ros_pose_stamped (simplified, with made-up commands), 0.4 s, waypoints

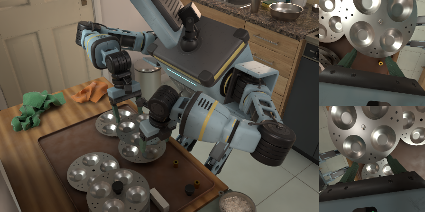R 435 -3 110, 2 24 -97, 99 -11 -1, 83. L 455 171 108, -3 -25 -97, -99 11 1, 83. Base. Camera 911 746 796, -52 -62 -59, -77 64 0
right_pose: {position: {x: 0.4349, y: -0.0035, z: 0.1099}, orientation: {x: -0.740, y: -0.661, z: -0.089, w: 0.085}}
right_gripper: {position: 0.0827}
left_pose: {position: {x: 0.4553, y: 0.1709, z: 0.1082}, orientation: {x: 0.663, y: -0.738, z: 0.082, w: 0.095}}
left_gripper: {position: 0.0826}
base: {forward: 0.0000, left: 0.0000, turn_left: 0.000}

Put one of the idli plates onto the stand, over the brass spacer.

right_pose: {position: {x: 0.4349, y: 0.0000, z: 0.0759}, orientation: {x: -0.740, y: -0.660, z: -0.094, w: 0.088}}
right_gripper: {position: 0.0820}
left_pose: {position: {x: 0.4535, y: 0.1670, z: 0.0749}, orientation: {x: 0.660, y: -0.740, z: 0.084, w: 0.100}}
left_gripper: {position: 0.0818}
base: {forward: 0.0000, left: 0.0001, turn_left: 0.000}
